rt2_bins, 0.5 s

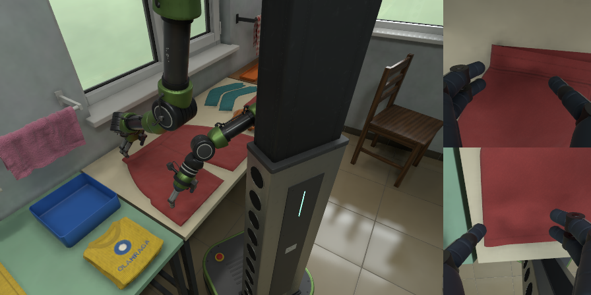R 133 281 224, 26 14 -96, 49 -87 1, 78, tips 0 -48 146, 12 48 147, -12 48 147. L 513 378 223, 33 18 -93, 48 -88 0, 78, tips 0 48 146, 12 -47 147, -12 -47 147. Base. Camera -538 422 979, 71 -33 -62, -44 -90 -3

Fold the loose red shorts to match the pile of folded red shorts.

0 128 128 101 128 128 128 98 128 128 128 128 128 128 128 128 128 129 128 101 128 128 128 97 128 128 128 128 128 128 128 128 128 128 128 128
